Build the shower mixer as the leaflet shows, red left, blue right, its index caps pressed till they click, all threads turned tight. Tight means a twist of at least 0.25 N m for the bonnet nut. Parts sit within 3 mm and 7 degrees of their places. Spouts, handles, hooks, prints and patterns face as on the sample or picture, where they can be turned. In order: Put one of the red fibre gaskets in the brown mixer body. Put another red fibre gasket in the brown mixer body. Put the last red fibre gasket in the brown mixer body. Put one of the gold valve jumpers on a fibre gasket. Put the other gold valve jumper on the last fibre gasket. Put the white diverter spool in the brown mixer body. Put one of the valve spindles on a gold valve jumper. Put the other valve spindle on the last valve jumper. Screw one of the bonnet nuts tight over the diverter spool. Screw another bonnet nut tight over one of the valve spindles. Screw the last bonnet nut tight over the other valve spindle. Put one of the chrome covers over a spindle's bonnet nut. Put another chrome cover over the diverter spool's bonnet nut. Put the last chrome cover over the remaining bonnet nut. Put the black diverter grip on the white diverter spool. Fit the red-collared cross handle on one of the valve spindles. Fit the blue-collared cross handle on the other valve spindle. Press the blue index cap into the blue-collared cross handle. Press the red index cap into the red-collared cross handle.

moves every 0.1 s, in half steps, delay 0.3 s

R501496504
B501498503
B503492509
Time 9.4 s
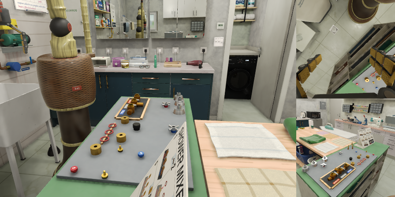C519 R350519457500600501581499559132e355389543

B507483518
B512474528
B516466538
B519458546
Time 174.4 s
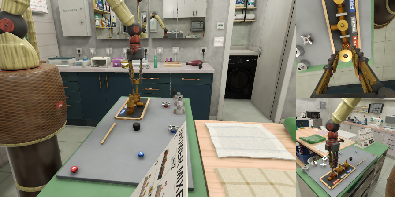C519 R481566528499600499403500523035e414417505

hold
R497496499
hold
R496496498
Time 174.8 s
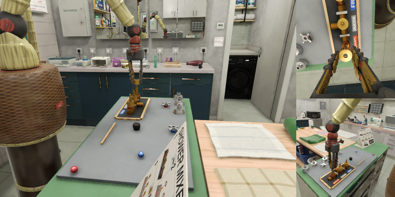C519 R481566528500600500402500522035e415417505

hold
R497496495
hold
hold
hold
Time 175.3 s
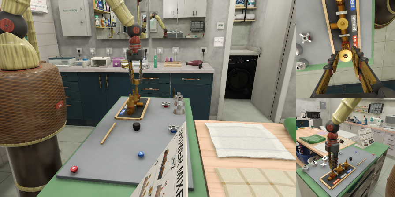C519 R481567528500600500402500522035e414417505

R497504499
R497514499
R496530498
R496538498
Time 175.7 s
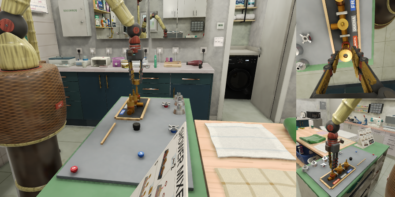C519 R481567528500600500402500522035e415417505

R496540498
R496536498
R496532498
R496532498
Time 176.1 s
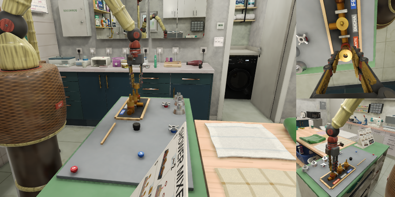C519 R481574528500600500402500522035e417421506

R497526499
R497516499
R497506499
R496498498
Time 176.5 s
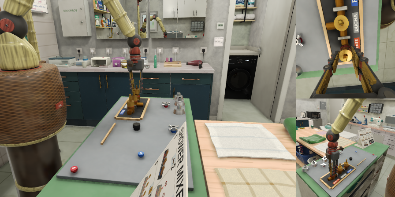C519 R480582528500600500402500522035e421426507

hold
R496498498500500500490
R496498498500508500500
R497498499500544500500
R497498499500584500500
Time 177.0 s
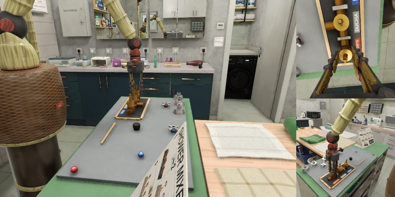C519 R480583528500600500402500522035e422428508

R497498499502606499500
R497498499502610499500
R497498499502610499500
R497498499502610499500
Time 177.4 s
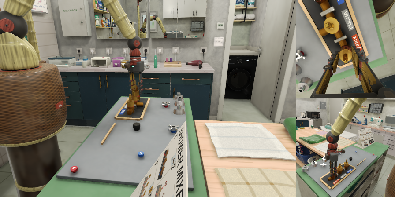C519 R481583528500600500418500558035e422428508

R497498499502612499500
R496496498502612499500
R496496498502610499500
R496496498502610499500
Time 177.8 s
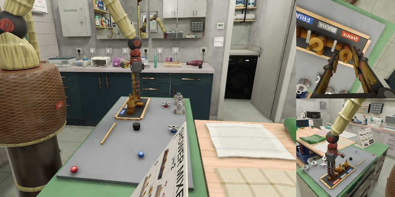C519 R481583528500600499483501599035e422428508

R497496499502610499500
R496496500501612497500
R496496500501612497500
R496496500502610499500
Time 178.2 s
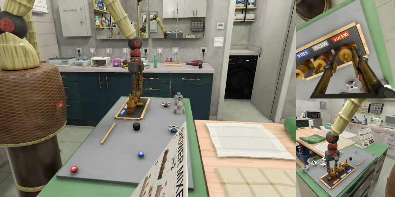C519 R481583527499600499558501581035e422428508

R496496500503610498500
R496496500503610498500
R496496500502610496500
R496496500501612497510
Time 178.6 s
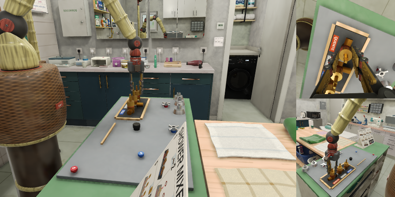C519 R480583527499600499599501516035e422428508

R496496500501612497500
R496496500501604497500
R497496499501566497500
hold
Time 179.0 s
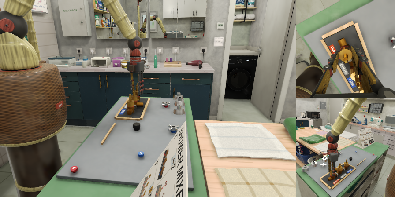C519 R480583527499600500581501441035e422428508

R499496498500504500500
hold
hold
hold
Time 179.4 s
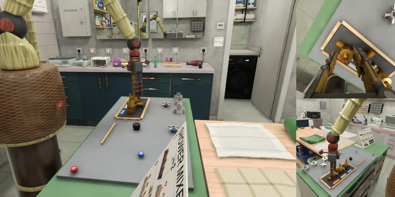C519 R480583528500600500552500415045e422428508

R499496498500454500500
R499496498500408500500
R499496498500384500500
R497496499500382500500
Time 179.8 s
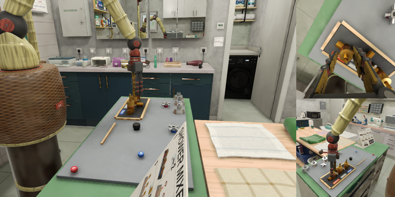C519 R480583528500600500554500416045e422428508

R497496499500382500500
R496496498500384500500
R498496497500384500500
R498496497500382500500
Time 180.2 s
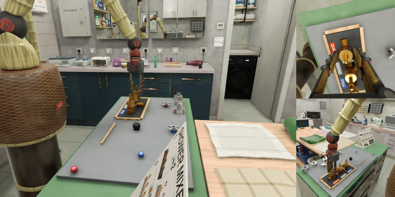C519 R480583528500600500598500481045e422428508

R499498498500382500500
R497498499499384498500
R497496499499384498500
R496494498500382500500
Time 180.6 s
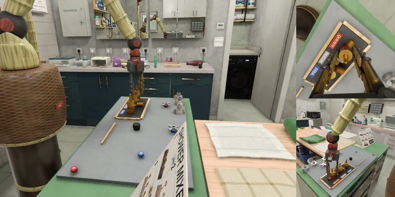C519 R480583528500600500580500560045e422428507

R498496497498382501500
R498498497498382501500
R497498499500384500500
R497496499500384500500
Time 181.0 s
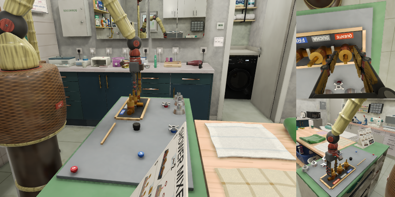C519 R480583528500600500509500600045e422428507

R497496499500382500500
R499496498499382498500
R499496498499382498500
R497496499500384500500
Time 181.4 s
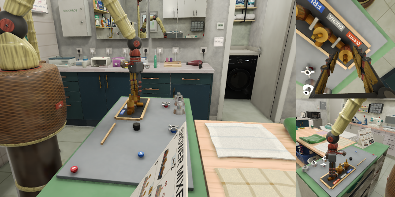C519 R480584528500600500433500574045e422428507

R497496499498384501500
R499496498500382500500
R497496499500382500500
R496496498500384500500
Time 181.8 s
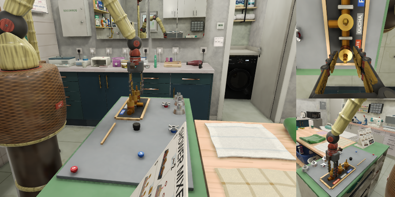C519 R480583528500600500400500499045e422428508

R496496498499384498500
R497496499499382498482
R497496499500382500500
R497496499500390500500
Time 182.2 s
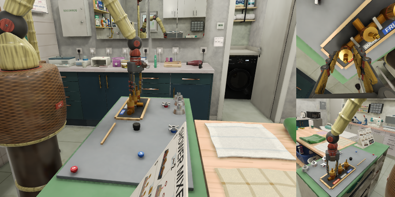C519 R480583528500600500433500426045e422428508

R498496497500430500500
R498496497500472500500
hold
hold
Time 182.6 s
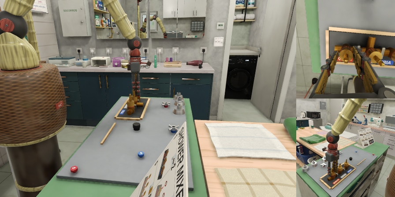C519 R480583528500600500506500400042e422428508

hold
hold
R497498499500546500500
R497498499500592500500
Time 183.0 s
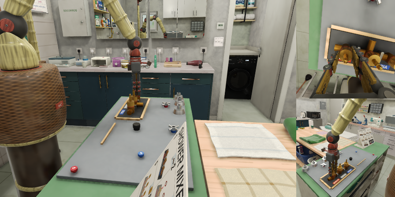C519 R480583528500600500511500401036e422428507

R497498499500616500500
R497498499500618500500
R497498499500618500500
R497498499502616499500
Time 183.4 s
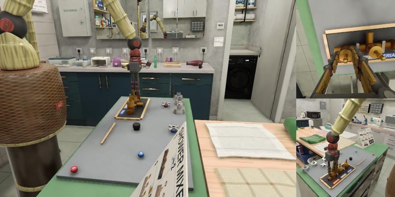C519 R480583528500600500470500405036e422428508

R497498499502616499500
R497498499502618499500
R497498499502618499500
R497498499502618499500
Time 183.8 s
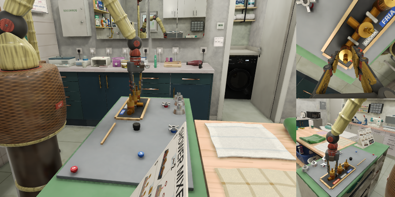C519 R480583528500600500409500458035e422428508

R497498499502618499500
R497498499502618499500
R497498499502616499500
R497498499502616499500
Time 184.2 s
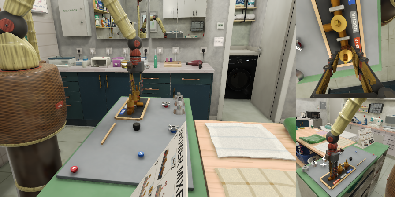C519 R481584528500600499408500539035e422428508

R497498499502618499500
R497498499501618497500
R497498499501618497500
R497498499502618499500
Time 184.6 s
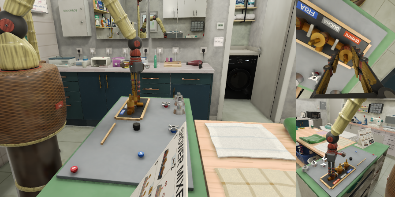C519 R481584527499600500467500594035e422428508

R497498499502618499500
R497498499502616499500
R497498499502616499500
R497498499501618497500
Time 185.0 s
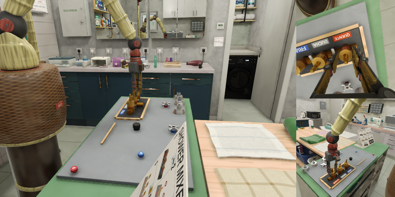C519 R480584527499600499548501587035e422428508

R497498499501618497500
R497498499501618497500
R497498499501618497500
R497498499501618497510
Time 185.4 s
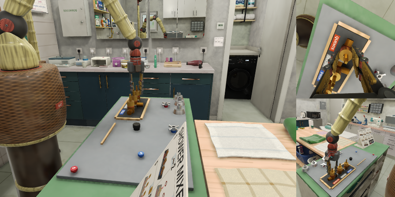C519 R480584528499600499597501523035e422428508

R497498499501618497500
R497498499501610497500
R497496499501570497500
R497496499501528497500
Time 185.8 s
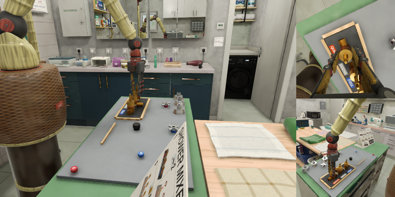C519 R480584528499600500582501443035e422429508

hold
R499496498499500498500
hold
hold
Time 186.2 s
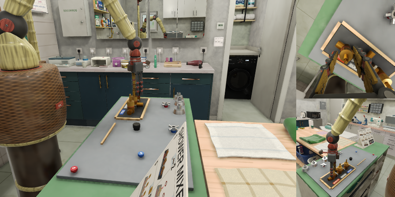C519 R480584528500600500552500414046e422428507

hold
R496496498500454500500
R496496498500406500500
R496496498500384500500
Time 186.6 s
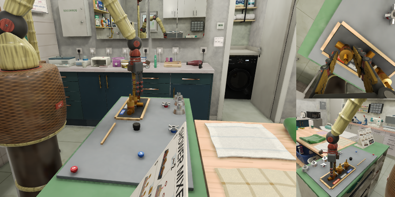C519 R480584528500600500552500414046e422428508

R496498498500384500500
R497498499500382500500
R499496498500382500500
R499496498500382500500
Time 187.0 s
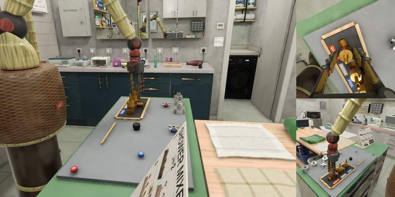C519 R480584528500600500592500461046e422428508

R498496497499384498500
R496496498497384499500
R496496498498382501500
R497496499498382501500
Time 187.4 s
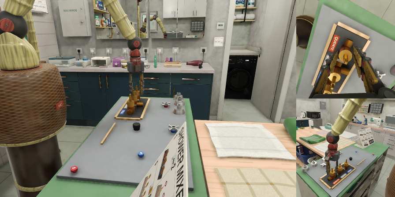C519 R480584528500600500591500542046e422428507

R499498498500384500500
R499496498500384500500
R498496497500382500500
R496496498500382500500
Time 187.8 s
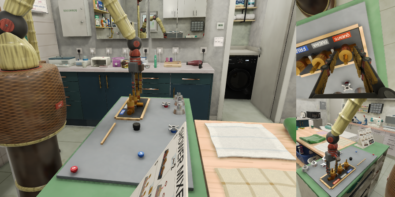C519 R480584528500600500530500596046e422428508

R496496498500382500500
R497496499500384500500
R499496498499384498500
R499496498499382498500
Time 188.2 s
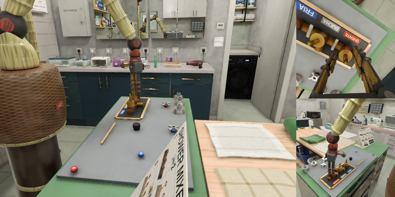C519 R480584528500600500449500586046e422428507

R497496499498382501500
R497496499498384501500
R497498499500384500500
R497498499500382500500
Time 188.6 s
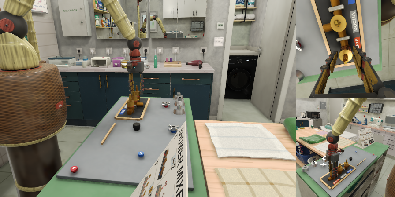C519 R480584528500600500402500520046e422428507

R496496498500382500500
R497496499499382498500
R499496498499384498482
R497496499500384500500
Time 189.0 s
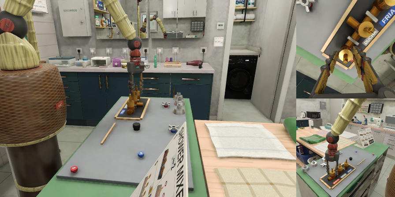C519 R480584528499600500420499441046e422428508

R496496498500390500500
R496496498500428500500
hold
R499496498500496500500
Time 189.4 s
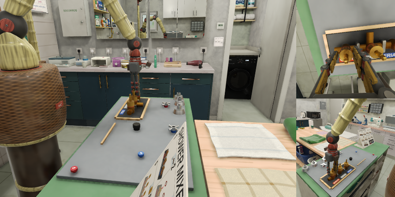C519 R480584528500600500489500401046e422428508

hold
hold
hold
R499496498500546500500
